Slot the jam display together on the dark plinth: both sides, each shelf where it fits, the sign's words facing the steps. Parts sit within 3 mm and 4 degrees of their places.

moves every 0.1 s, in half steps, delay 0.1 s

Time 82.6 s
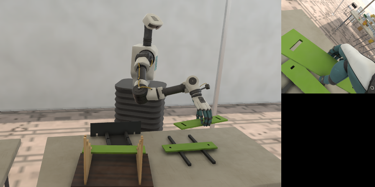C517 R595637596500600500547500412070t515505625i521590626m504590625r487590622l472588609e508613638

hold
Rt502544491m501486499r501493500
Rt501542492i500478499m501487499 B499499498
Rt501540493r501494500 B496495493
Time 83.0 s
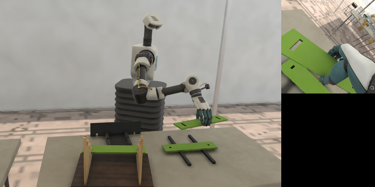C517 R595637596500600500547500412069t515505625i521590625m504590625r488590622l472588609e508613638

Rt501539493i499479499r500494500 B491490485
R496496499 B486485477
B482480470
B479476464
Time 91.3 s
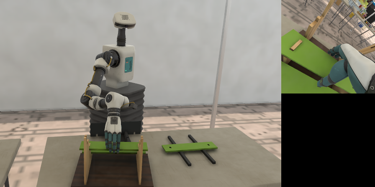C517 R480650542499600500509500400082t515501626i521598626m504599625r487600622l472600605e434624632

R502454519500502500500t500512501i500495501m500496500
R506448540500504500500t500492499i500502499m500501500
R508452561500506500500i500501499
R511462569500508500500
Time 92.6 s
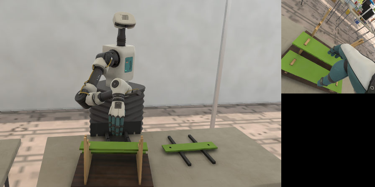C517 R483639560500600500502500400089t515495625i521599625m504599625r487600622l472599605e426623633

B503517531
B504526546
B504532558
R507494505 B505536566
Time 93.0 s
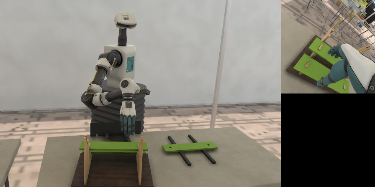C517 R512638570500600500515500401089t515495625i521599625m504599625r487600622l472599605e447624636

B505538570
B504538569
B504536565
R496496501500502500500 B504530555
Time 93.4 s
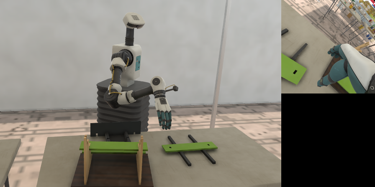C517 R556638595499600500535500406089t515495625i521599625m504599625r487600622l472599605e478623645

B503523543
B502515528
B501506512
hold
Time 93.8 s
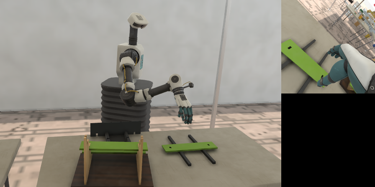C517 R573638608499600500542500409089t515495625i521599625m504599625r487600622l472599605e491623651

hold
R499496504
hold
hold
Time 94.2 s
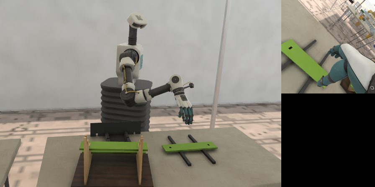C517 R572638607499600500542500409089t515495625i521599625m504599625r487600622l472599605e491624651

hold
hold
hold
R502504500500502500500
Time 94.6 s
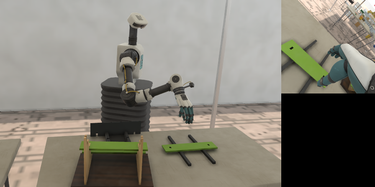C517 R573638607499600500542500409089t515495625i521599625m504599625r487600622l472599605e491623651

R508514502500504500500
R516530501500506500500
R523546496498510500500
R530564494498514500500
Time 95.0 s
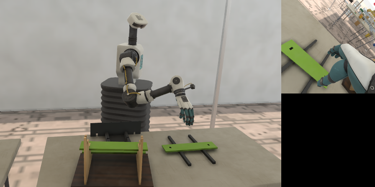C517 R575645607499600500538500408089t515495625i521599625m504599625r487600622l472599605e497629656

R536576493500516498500
R536580493500516498500
R530574494498514500500
R521560496498510500500
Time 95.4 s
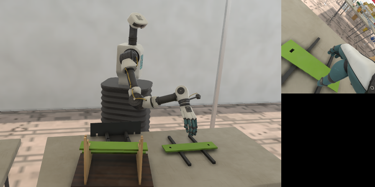C517 R583661605500600500528500404089t515495625i521599625m504599625r487600622l472599605e508635666

R515548499498508500500
R508530500
R502516500
hold
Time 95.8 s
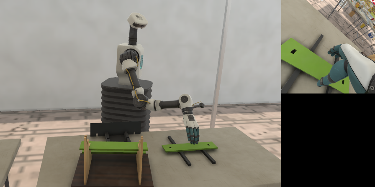C517 R585669604500600500524500403089t515495625i521599625m504599625r487600622l472599605e511637670

R498498502
hold
hold
R499504504
R499514504
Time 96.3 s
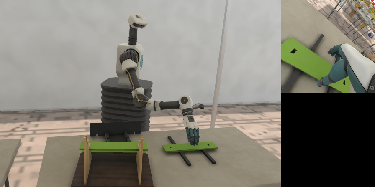C517 R585669604500600499524499403089t515495625i521599625m504599625r487600622l472599605e511637670

R499528504
R500538502500502498500
R499540504
R500532502
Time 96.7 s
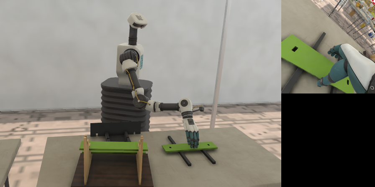C517 R585677604501600500524500403089t515495625i521599625m504599625r487600622l472599605e511638672

R500520502500500500500
R498508502
R499500504
hold
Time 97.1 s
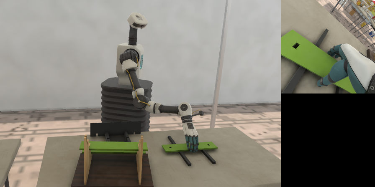C517 R585680604501600500524500403089t515495625i521599625m504599625r487600622l472599605e511639673

hold
R498496502
hold
Rt500510500i500488500m500488500r500488500l501493503
hold
Rt500509499i500489500m500489500r500489500l500493503
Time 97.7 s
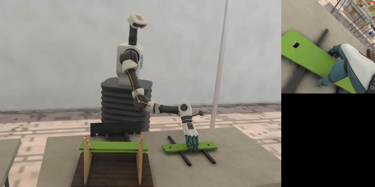C517 R585681604500600500524500403078t515500625i521592626m504593626r487593622l472596607e511639673

Rt500498500i501500500m499500500r500495500l500493502
Rt500516501i500493501m500498500r500499500
Rt501535498i500484500m500493499r500497500
Rt503548492i499475497m500488498r500493500
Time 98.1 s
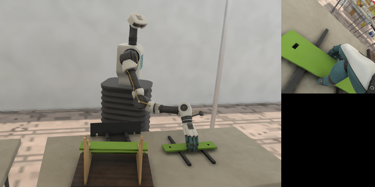C517 R585681604500600500524500403071t515503625i521589626m504589625r487589622l473587609e511639673

Rt502545492m500487498
Ri499473497m500486498l500498500
hold
hold
R500488502
